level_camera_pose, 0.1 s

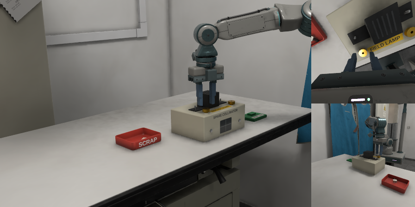R 160 298 1213, 0 100 1, 93 -1 36, 35. Camera 431, -1 24 97, 100 4 0
R540575553500600501593499536035

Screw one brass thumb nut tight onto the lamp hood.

R540579553500600501592499539035
